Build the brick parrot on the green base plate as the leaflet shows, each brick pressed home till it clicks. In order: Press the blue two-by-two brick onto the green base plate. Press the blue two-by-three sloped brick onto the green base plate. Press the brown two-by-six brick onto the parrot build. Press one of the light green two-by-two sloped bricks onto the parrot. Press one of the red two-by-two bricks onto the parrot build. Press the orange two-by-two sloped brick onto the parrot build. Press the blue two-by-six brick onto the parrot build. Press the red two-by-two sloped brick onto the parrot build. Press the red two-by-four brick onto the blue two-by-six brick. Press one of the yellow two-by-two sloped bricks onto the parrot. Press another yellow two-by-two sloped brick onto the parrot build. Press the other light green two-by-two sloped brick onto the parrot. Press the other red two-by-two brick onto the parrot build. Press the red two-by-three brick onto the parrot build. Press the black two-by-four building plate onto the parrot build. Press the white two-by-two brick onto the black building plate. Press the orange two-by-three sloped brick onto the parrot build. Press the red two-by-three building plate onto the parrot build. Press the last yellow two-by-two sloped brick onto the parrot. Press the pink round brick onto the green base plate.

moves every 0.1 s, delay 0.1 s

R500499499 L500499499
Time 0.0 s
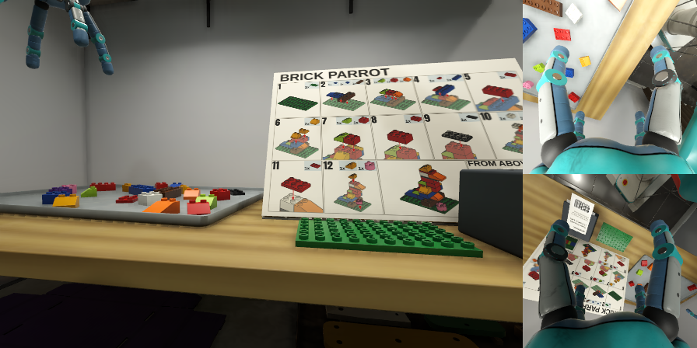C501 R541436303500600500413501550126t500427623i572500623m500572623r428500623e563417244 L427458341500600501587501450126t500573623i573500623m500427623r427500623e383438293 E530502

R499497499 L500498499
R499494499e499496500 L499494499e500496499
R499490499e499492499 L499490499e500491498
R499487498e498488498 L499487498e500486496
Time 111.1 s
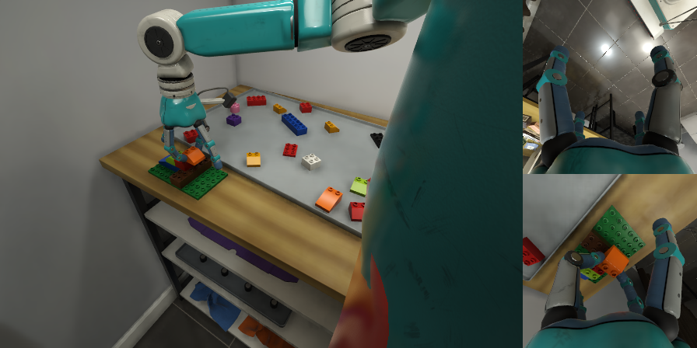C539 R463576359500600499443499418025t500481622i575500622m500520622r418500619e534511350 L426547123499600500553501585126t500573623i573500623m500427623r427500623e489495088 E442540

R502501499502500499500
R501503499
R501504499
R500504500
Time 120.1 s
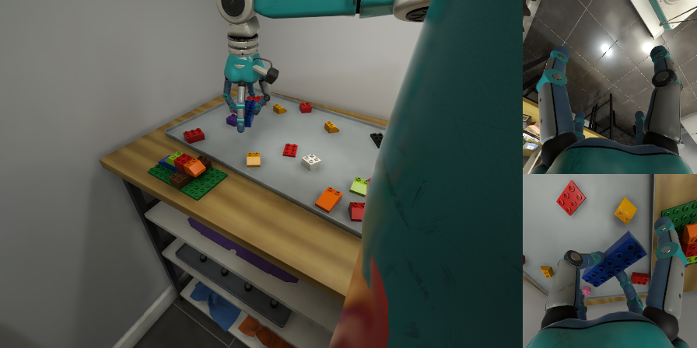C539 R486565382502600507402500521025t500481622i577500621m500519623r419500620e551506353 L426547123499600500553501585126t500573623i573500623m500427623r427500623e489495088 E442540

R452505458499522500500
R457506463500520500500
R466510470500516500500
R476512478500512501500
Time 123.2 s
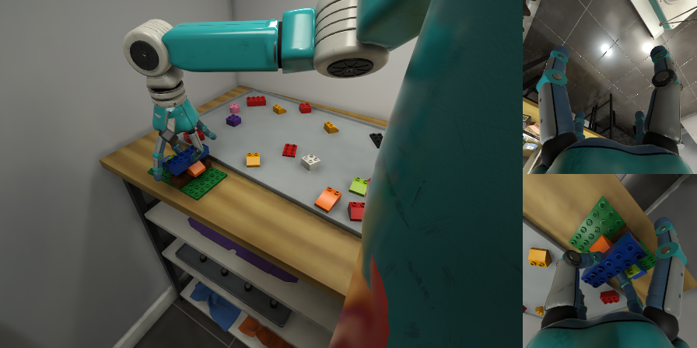C539 R461579360504600506418500557025t500480622i577500621m500519622r419500620e529517344 L425547123499600500553501585126t500573623i573500623m500427623r427500623e489495088 E442540

hold
hold
R501501500
Rt500522488i499500501m500469480
R502501500t500511495i499500500m500483492r498500499
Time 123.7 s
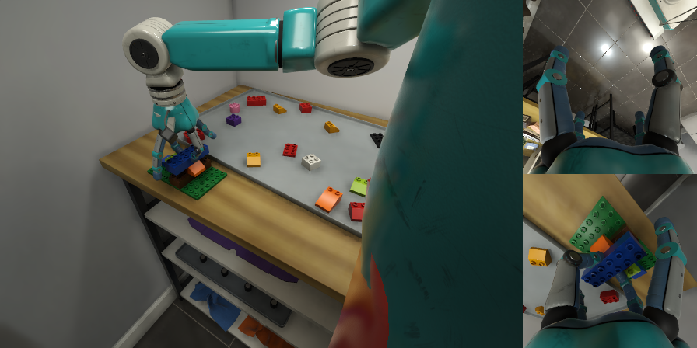C539 R461579360504600506418500557025t500480622i576500622m500519622r419500620e529517344 L426547123499600500553501585126t500573623i573500623m500427623r427500623e489495088 E442540

R502500500499500499500t500499500i500500499m500499500r499500500
R502499500t500498500i501500500m500501500
R502498500t500497500i501500500m500502500
R502497500t500497500m500503500r501500500
R501496500t500493500i506500497m500508500r495500497
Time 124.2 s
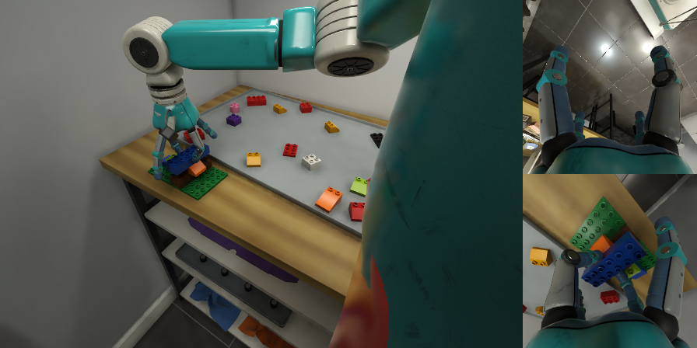C539 R461578360505600505418501557031t500477622i577500621m500522623r419500620e529517344 L426547123499600500553501585126t500573623i573500623m500427623r427500623e490495088 E442540

R500490500t500495501i512500493r490500493
R500481500t500496501i514500491r488500491
R511474496500498500500i511500492
R528471490500495501500i509500493
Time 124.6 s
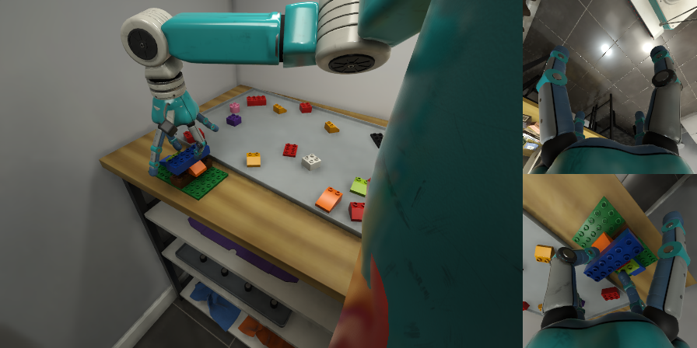C539 R462573360505600505417501556044t500471623i588500615m500529623r412500615e532515346 L426547123499600500553501585126t500573623i573500623m500427623r427500623e490495088 E442540

R546477484499492501500t500499500r496500497
R558485480499490501500i504500497
R564492479498489500500r496500497
R564495479498489500500r497500497
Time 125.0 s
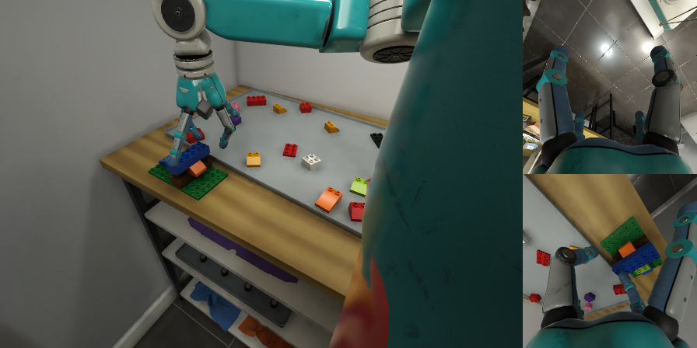C539 R482565353502600505411500546045t500470623i596500609m500529623r409500613e556513349 L425547123499600500553501585126t500573623i573500623m500427623r427500623e489495088 E442540

R563501479498489500500r497500497
R563507478498489500500r497500497
R563512478498489500500
R563514479498489500500r496500497
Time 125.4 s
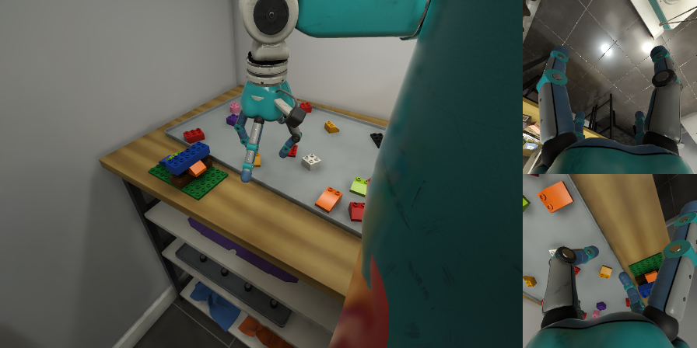C539 R509566343501600503405500531045t500470623i596500609m500529623r409500613e583503345 L425547123499600499553501585126t500573623i573500623m500427623r427500623e489495088 E442540

R560514480499489500500
R556514481499490500500
R550512483498491500500r497500497
R542510486498493500500
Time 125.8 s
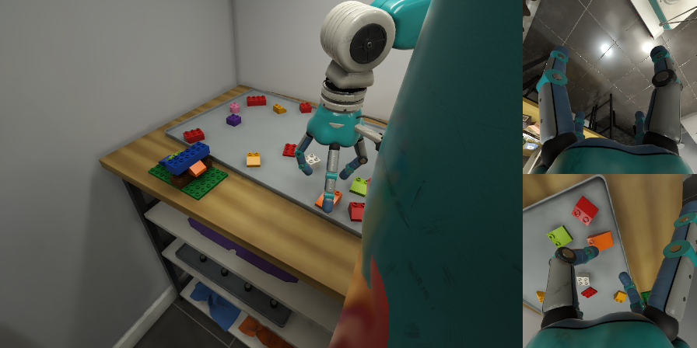C539 R534572335501600501401501515045t500470623i596500609m500529623r406500611e601488338 L425547123499600500553501585126t500573623i573500623m500427623r427500623e489495088 E442540

R531507490499495500500r497500497
R522505493500496500500r498500498
R513503496
hold
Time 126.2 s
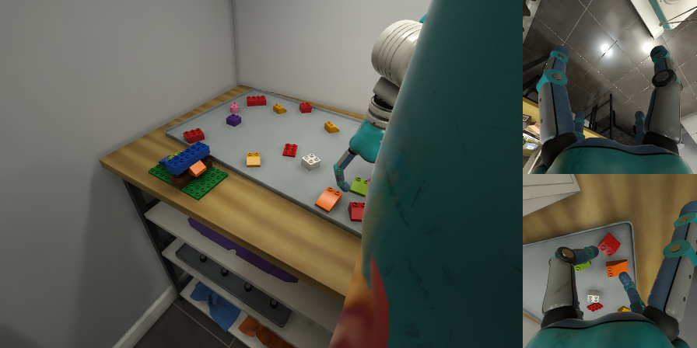C539 R546575331500600500400500508045t500470623i596500609m500529623r407500611e606481335 L425547123499600500553501585126t500573623i573500623m500427623r427500623e489495088 E442540

R501499500r498500498
hold
R500499500r498500498
R498504500r498500498
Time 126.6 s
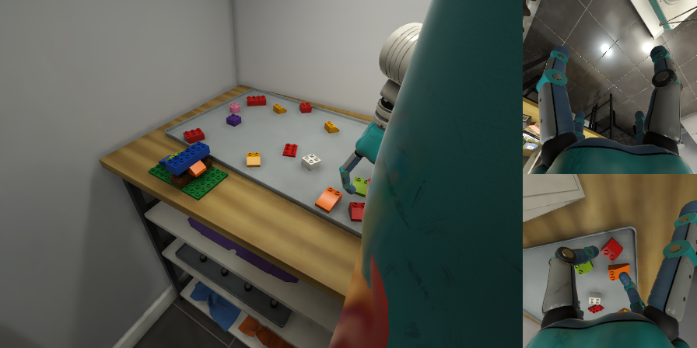C539 R547576331500600500400500508045t500470623i596500609m500529623r408500612e606481335 L425547123499600500553501585126t500573623i573500623m500427623r427500623e489495088 E442540

R496511499r498500498
R496518499r498500498
R497523499
R498520499
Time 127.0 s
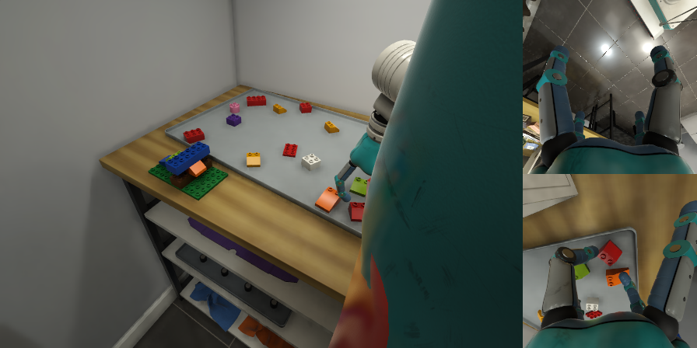C539 R546583330501600500400501508045t500470623i596500609m500529623r410500614e606490333 L426547123499600500553501585126t500573623i573500623m500427623r427500623e489495088 E442540

R499515499r496500497
R500508500
R500503501
R500500500r497500497
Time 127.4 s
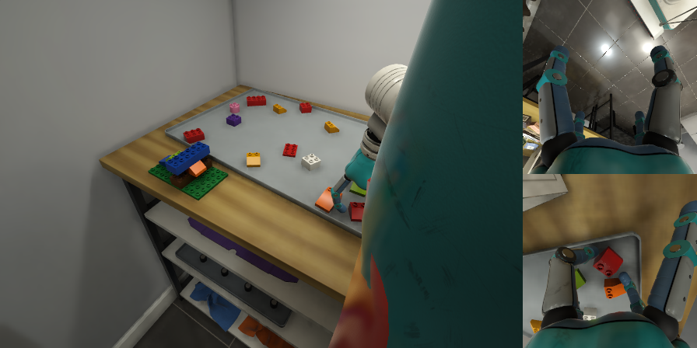C539 R545588330501600500400501508045t500470623i596500609m500529623r407500611e605494332 L426547123499600500553501585126t500573623i573500623m500427623r427500623e489495088 E442540

Rr497500497
Rr497500497
hold
Rt500501500
Rt500505500m500496500r497500497
hold
Rt500505500
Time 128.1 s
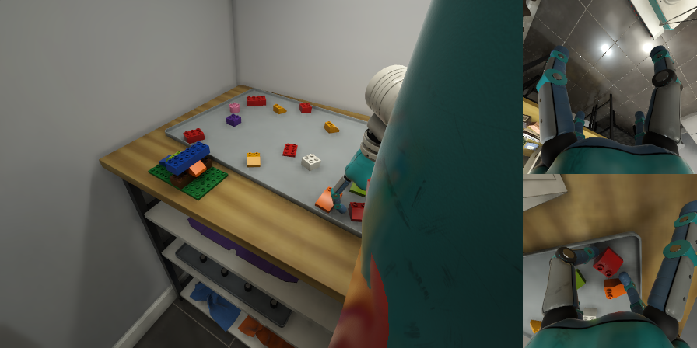C539 R545588330500600500400500508041t500473623i596500609m500528623r407500611e605494332 L425547123499600500553501585126t500573623i573500623m500427623r427500623e489495088 E442540

Rt500505500m500496500
Rt500505500m500496500
Rt500505500m500496500
Rt500505500m500496500
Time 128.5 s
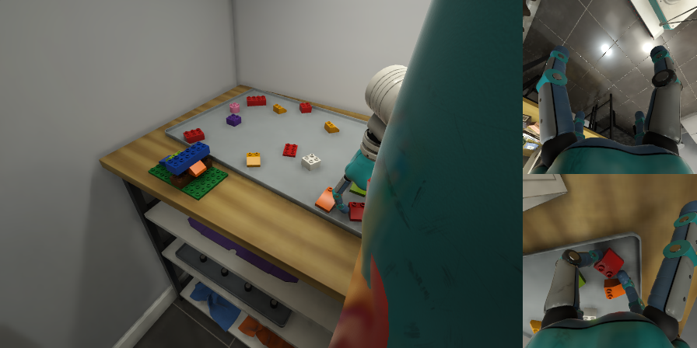C539 R545588330500600500400500508031t500479623i596500609m500523623r407500612e605494332 L425547123499600500553501585126t500573623i573500623m500427623r427500623e489495088 E442540

Rt500501500m500499500
Rt500510495i498500502m500485493r498500498
Rt500518489i496500504m500473484r501500500
Rt500523485i495500504m500467478r503500502
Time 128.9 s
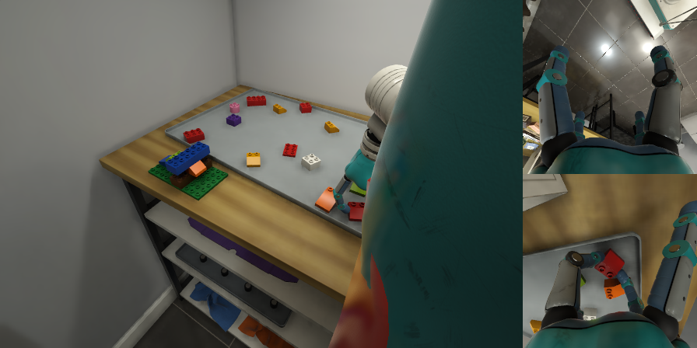C539 R545588330500600500400501508026t500482622i595500610m500521622r409500613e605494332 L425547123499600500553501585126t500573623i573500623m500427623r427500623e489495088 E442540

Ri494500505m500468479r504500503
R500493500i495500504r503500502
R500482500t500521487i495500504m500467479
R492470503500505500500i495500503r501500500
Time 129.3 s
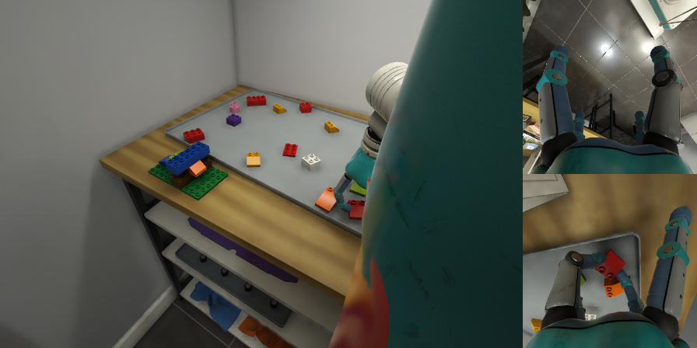C539 R545584330500600500400500508025t500483622i589500615m500521622r416500618e605491333 L425547123499600500553501585126t500573623i573500623m500427623r427500623e489495088 E442540

R480461507500513500500
R463462514500524500500
R448473520500534500500i495500503
R439481523499539500500
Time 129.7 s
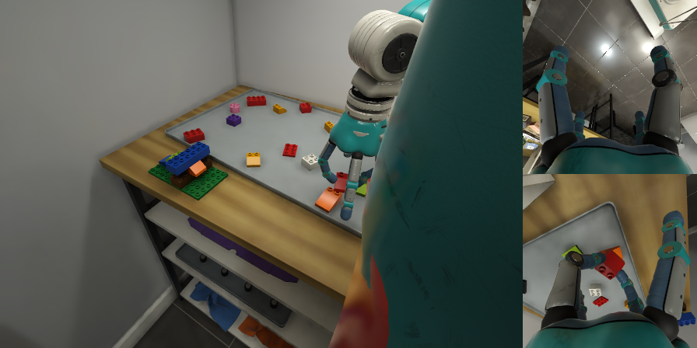C539 R531570336500600500408500540025t500483622i584500618m500521622r419500620e599493338 L425547123499600500553501585126t500573623i573500623m500427623r427500623e489495088 E442540

R436484523499541500500i494500503
R436484523500541500500
R437483523500541500500
R437485524500541500500i497500501
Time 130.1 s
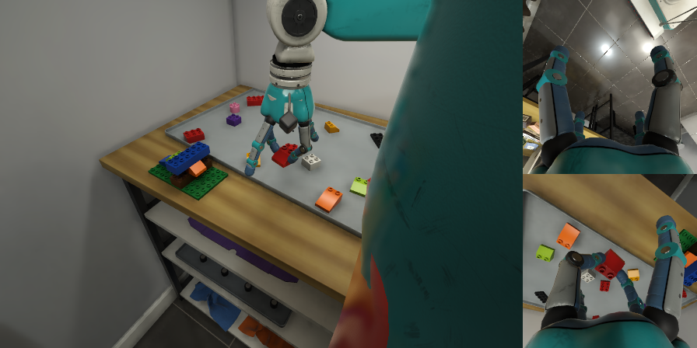C539 R504564346501600499448501585025t500483622i578500621m500521622r420500620e575512344 L426547123499600500553501585126t500573623i573500623m500427623r427500623e489495088 E442540

R436489524501542500500
R435495524501542500500e433510507
R436500524501542501500e434503503
R439503523501540501500e436503497
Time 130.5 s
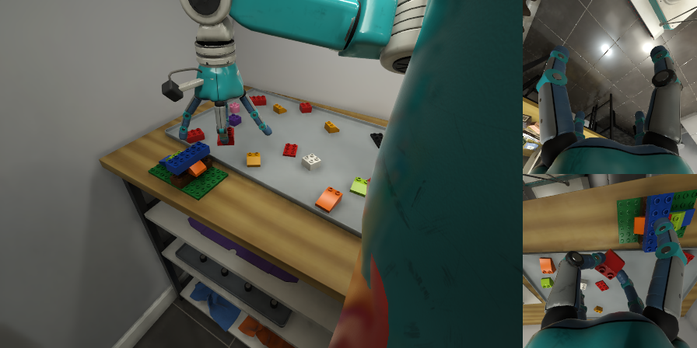C539 R476562356501600500508500600025t500483622i576500621m500521622r420500620e546517346 L426547123499600500553501585126t500573623i573500623m500427623r427500623e490495088 E442540

R443505521500538501500e438501492
R453510517500531501500
R465514513501523501500
R480517508501514500500
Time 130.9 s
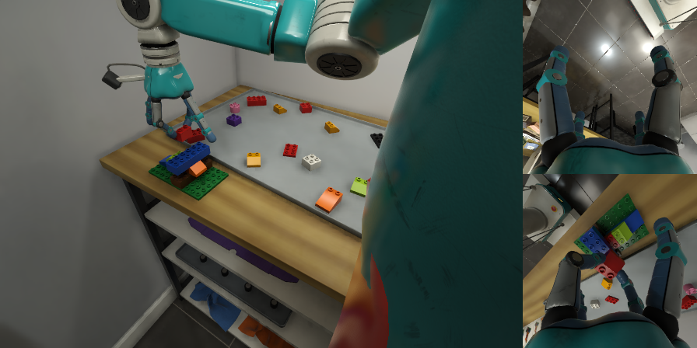C539 R455567364500600499552500586025t500483622i576500621m500521622r420500620e524517342 L426547123499600500553501585126t500573623i573500623m500427623r427500623e490495088 E442540

R492516504
R499511501
R501505500
hold
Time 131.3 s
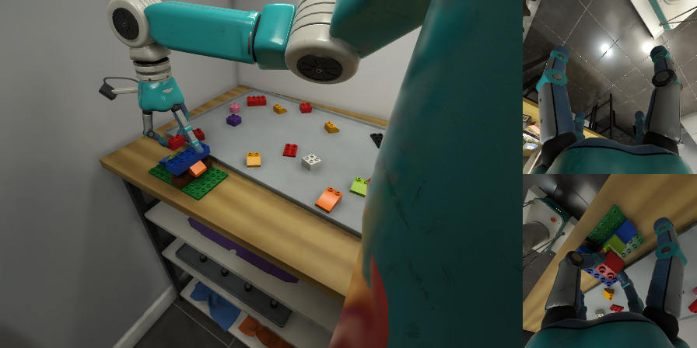C539 R453572365501600500556500583025t500483622i576500621m500521622r420500620e521518341 L426547123499600500553501585126t500573623i573500623m500427623r427500623e490495088 E442540

hold
R501499500
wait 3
R501500500
R501501500
R501502499500500499500
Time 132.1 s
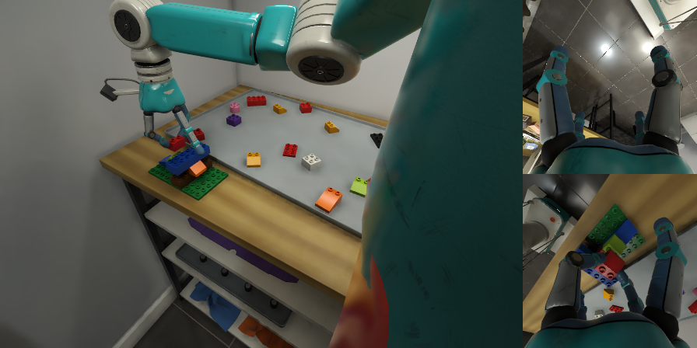C539 R453572365500600500556500583025t500483622i576500621m500521622r420500620e521518340 L426547123499600500553501585126t500573623i573500623m500427623r427500623e489495088 E442540

R501503499
R501504499
R501505499
R501504499
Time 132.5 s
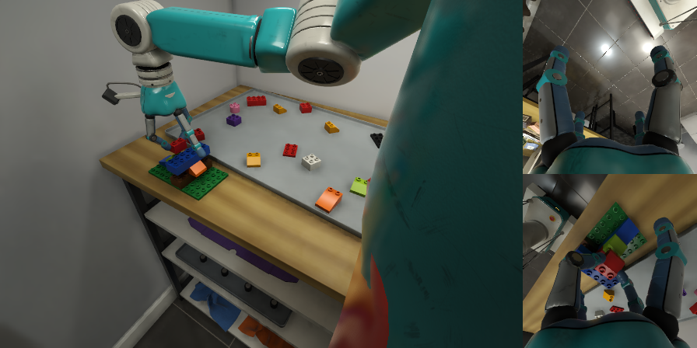C539 R454574364501600500556499583025t500483622i576500621m500521622r420500620e521518340 L426547123499600500553501585126t500573623i573500623m500427623r427500623e490495088 E442540

R502503499
R502503499
R501503499
R501502499
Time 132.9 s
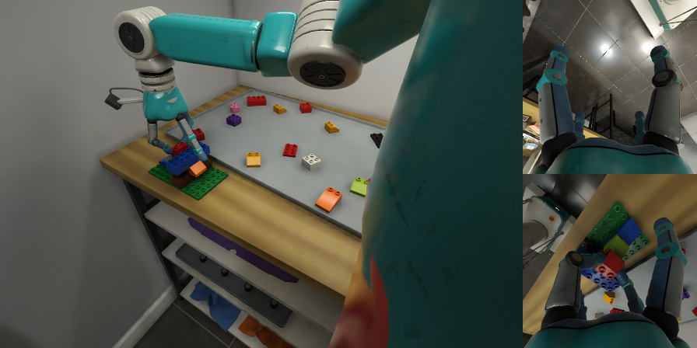C539 R454576364501600500556499583025t500483622i576500621m500521622r420500620e521519339 L426547123499600500553501585126t500573623i573500623m500427623r427500623e489495088 E442540

R500501499
R500501500
R500502500
R500503500
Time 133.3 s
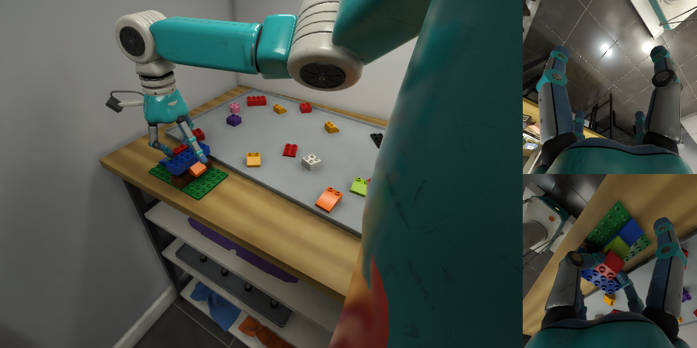C539 R454577364501600500556499583025t500483622i576500621m500521622r420500620e521519339 L426547123499600500553501585126t500573623i573500623m500427623r427500623e489495088 E442540

R501504500
R501506500
R501508500
R501509499
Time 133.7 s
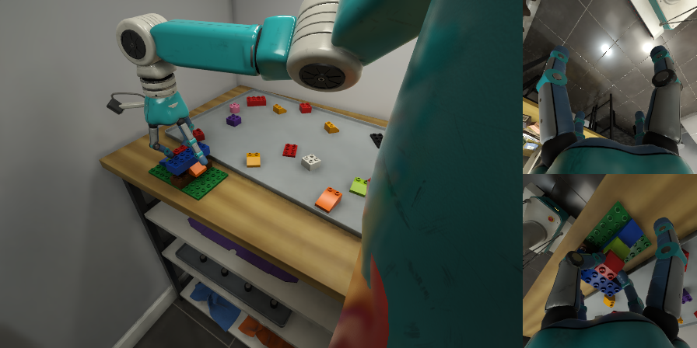C539 R454578364501600500556499583025t500483622i576500621m500521622r420500620e521520339 L425547123499600500553501585126t500573623i573500623m500427623r427500623e489495088 E442540

R501510500
R501512500
R501514500
R500500501
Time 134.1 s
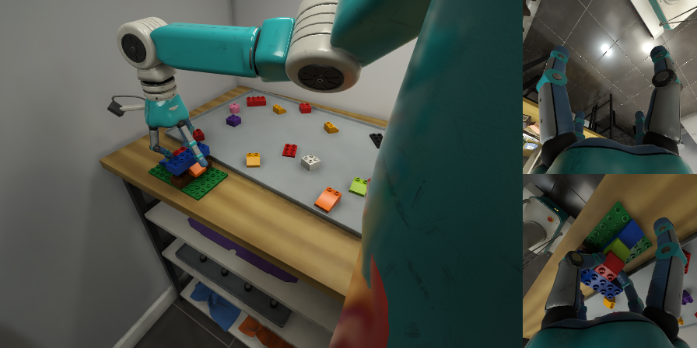C539 R454579365501600501556499583024t500483621i576500621m500521621r419500620e520520339 L425547123499600500553501585126t500573623i573500623m500427623r427500623e489495088 E442540

Rm500468481
hold
R501501499
hold
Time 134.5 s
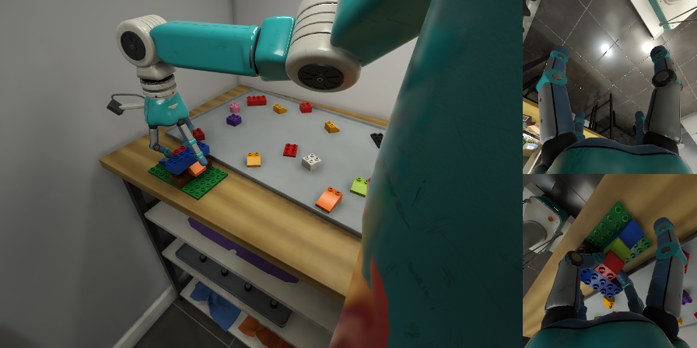C539 R454579365501600500556499583025t500483621i576500621m500521622r419500620e520520339 L426547123499600500553501585126t500573623i573500623m500427623r427500623e489495088 E442540

R501501499500500500500
Rt500513494m500481491r498500499
R501500498t500501500m500498500r499500500
R501499497t500499500m500501500
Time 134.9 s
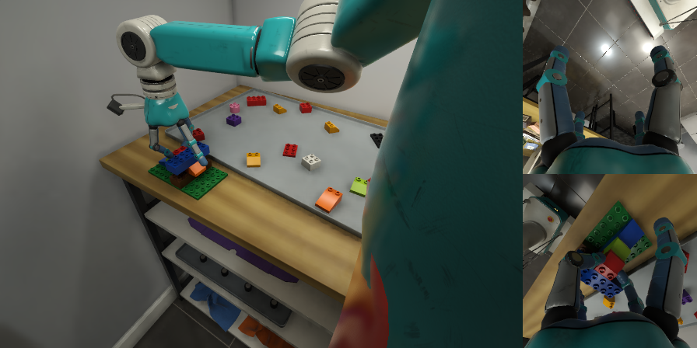C539 R454579364501600500556499583026t500482622i576500621m500522622r419500620e521520339 L426547123499600500553501585126t500573623i573500623m500427623r427500623e489495088 E442540

R501498498t500498500m500502500
R501498499t500497500m500502500r501500500
R501496500t500492500i505500498m500505500r497500498
R501491500t500492500i511500494m500506500r491500494
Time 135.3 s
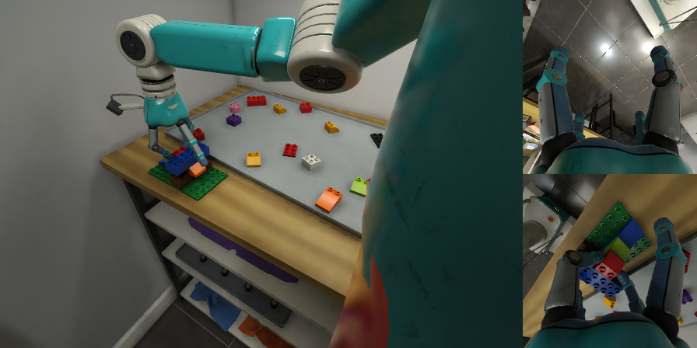C539 R454578364501600500556499583032t500479622i576500621m500525622r420500620e521520339 L426547123499600500553501585126t500573623i573500623m500427623r427500623e490495088 E442540

R501484500t500493501i512500493m500504501r489500493
R507477504500498500500i511500493r491500493
R521473511500495500500i509500493r494500495
R538475518500493500500i508500494r494500495
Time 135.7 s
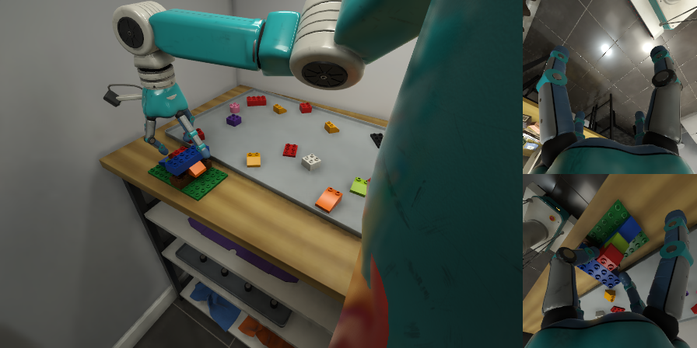C539 R456571365501600500554499584045t500471623i589500614m500530623r410500614e526518342 L426547123499600500553501585126t500573623i573500623m500427623r427500623e490495088 E442540

R551484524500490500500r493500494
R557491527500488500500
R559493527500488500500i501500499r498500498
R559494527500488500500i501500499
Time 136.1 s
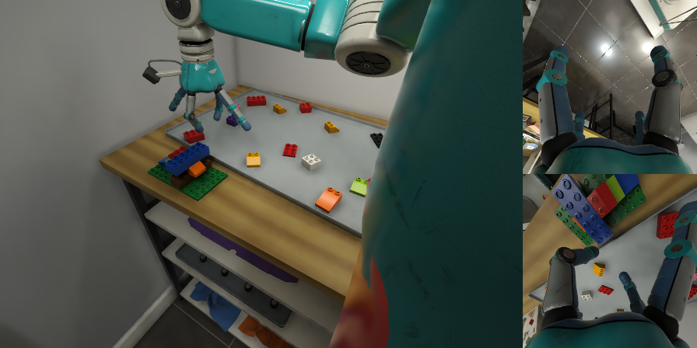C539 R478565375501600501541499591045t500471623i596500609m500530623r404500609e546516347 L426547123499600500553501585126t500573623i573500623m500427623r427500623e489495088 E442540

R559498527500488500500
R558502527500489500500r499500499e544484503
R558506528500489500500
R557509527500489500500
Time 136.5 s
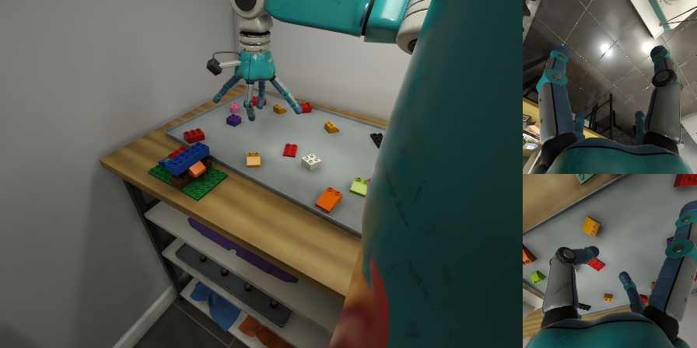C539 R503565387501600501524499597045t500471623i596500608m500529623r404500609e566509349 L425547123499600500553501585126t500573623i573500623m500427623r427500623e489495088 E442540

R558511527500488500500
R558511527500488500500
R557511526500488500500
R556511526500489500500
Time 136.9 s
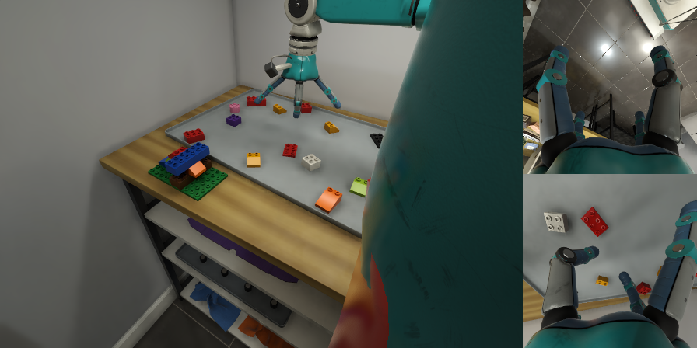C539 R528570398500600500507500600045t500471623i596500608m500529623r404500608e578505347 L425547123499600500553501585126t500573623i573500623m500427623r427500623e489495088 E442540

R553510525500489500500
R546509522500490500500
R539507518501492500500
R530505514501494500500
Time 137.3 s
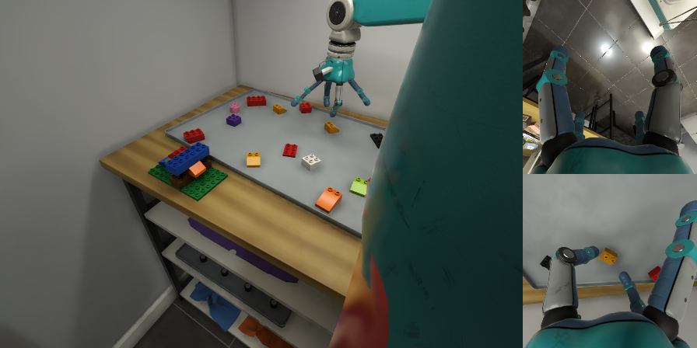C539 R549574409500600500492500600045t500471623i596500608m500529623r404500608e581503346 L425547123499600500553501585126t500573623i573500623m500427623r427500623e489495088 E442540

R522504510500496500500
R514502506500497500500
R506501503
hold
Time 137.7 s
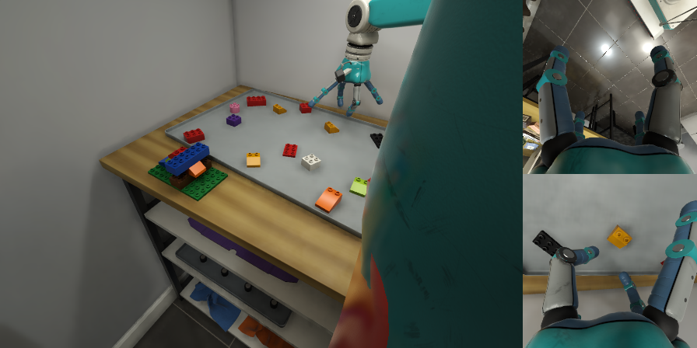C539 R558576412500600500486500599045t500471623i596500608m500529623r404500608e580502347 L426547123499600500553501585126t500573623i573500623m500427623r427500623e489495088 E442540

hold
hold
B502500500
B510500500
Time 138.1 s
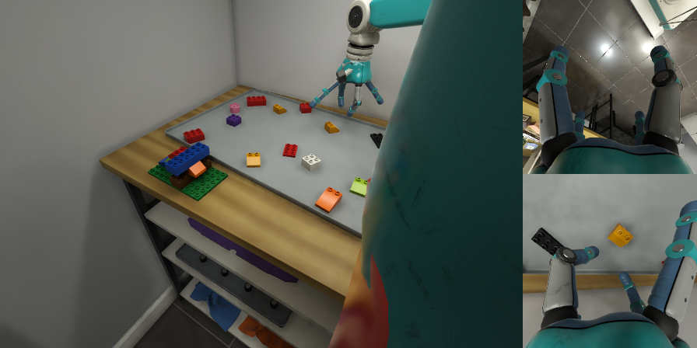C539 R558576413500600500486500599045t500471623i596500608m500529623r404500608e580503347 L425547123499600500553501585126t500573623i573500623m500427623r427500623e489495088 E442540

B521500500
B533500500
B543500500
B552500500
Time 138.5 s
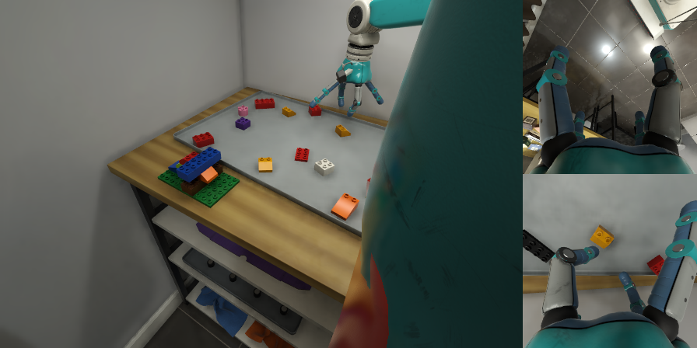C539 R558576413500600500486500599045t500471623i596500608m500529623r404500608e580503347 L425547123499600500553501585126t500573623i573500623m500427623r427500623e489495088 E442540

B558500500
R500499500 B563500501
B566500501
B566500501
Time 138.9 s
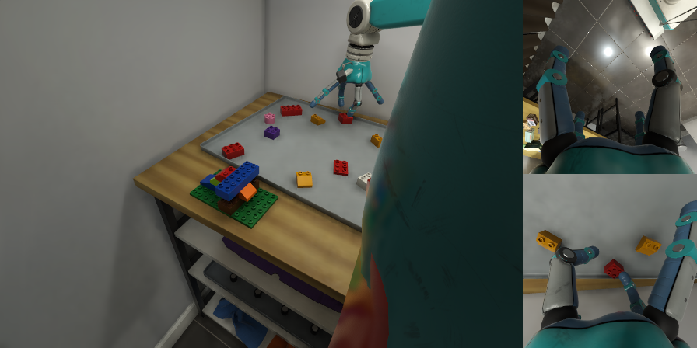C539 R558576412500600500486500599045t500471623i596500608m500529623r404500608e580502347 L425547123499600500553501585126t500573623i573500623m500427623r427500623e489495088 E442540

B563500501
B558500501
B551500501
B542500501
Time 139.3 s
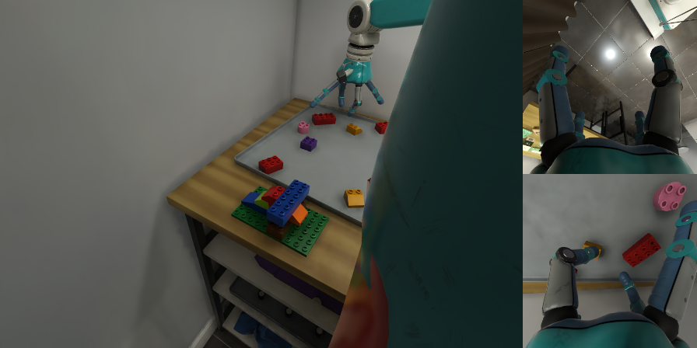C539 R558576412500600500486500599045t500471623i596500608m500529623r404500608e581502346 L426547123499600499553501585126t500573623i573500623m500427623r427500623e490495088 E442540

B531500501
B519500501
hold
hold
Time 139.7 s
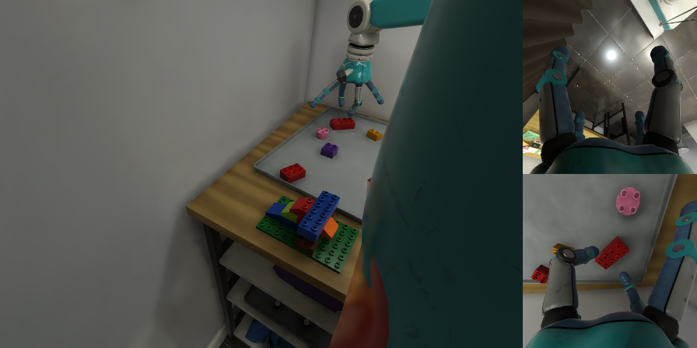C539 R558576412500600500486500599045t500471623i596500608m500529623r404500608e581502346 L426547123500600499553501585126t500573623i573500623m500427623r427500623e490495088 E442540

hold
hold
hold
hold
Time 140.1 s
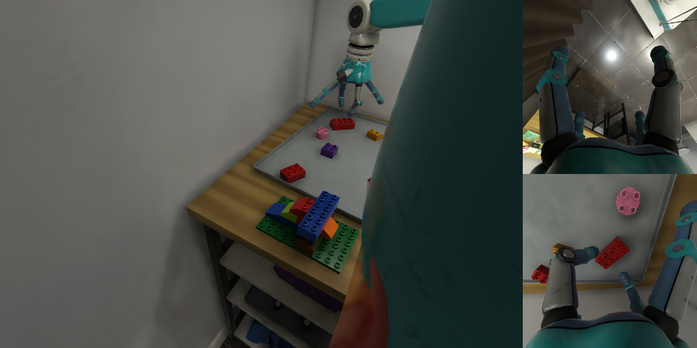C539 R558576412500600500486500599045t500471623i596500608m500529623r404500608e580502347 L426547123499600499553501585126t500573623i573500623m500427623r427500623e490495088 E442540

hold
R498506503 B500500500
R496514506500501499500
R496520506
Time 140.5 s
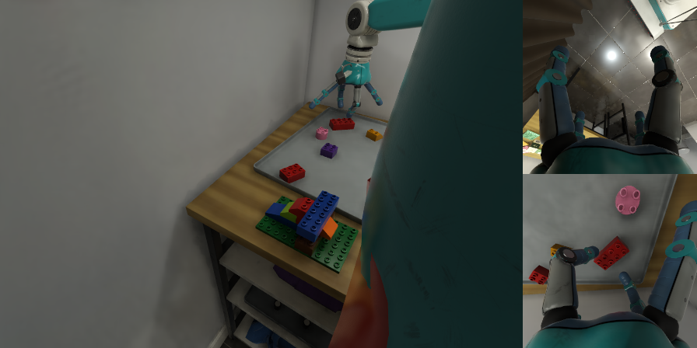C539 R557579414500600500486500599045t500471623i596500608m500529623r404500608e577504348 L426547123499600500553501585126t500573623i573500623m500427623r427500623e489495088 E442540

R498522504500501499500
R499518501
R499512500
R500506500500500500500
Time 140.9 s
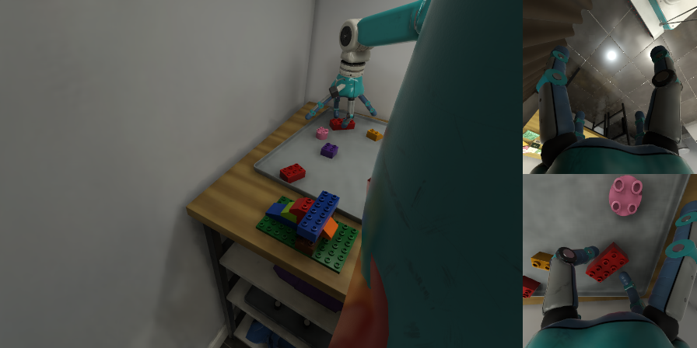C539 R557587415501600500487500599045t500471623i596500608m500529623r404500608e569508349 L426547123499600500553501585126t500573623i573500623m500427623r427500623e489495088 E442540

R500502500
hold
R500499500
hold
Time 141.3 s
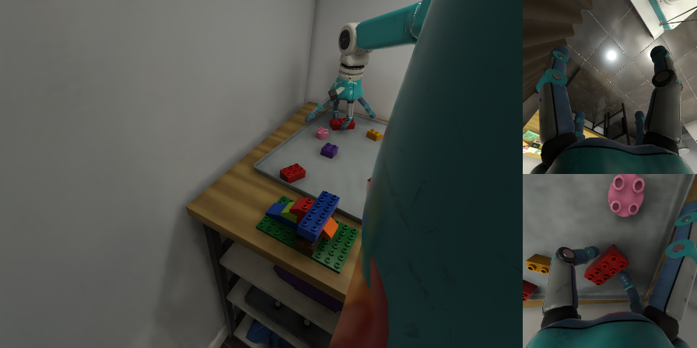C539 R557588415501600500487500599045t500471623i596500608m500529623r404500608e568508349 L426547123499600500553501585126t500573623i573500623m500427623r427500623e489495088 E442540

hold
Rt500505500m500495500
hold
Rt500505500m500495500
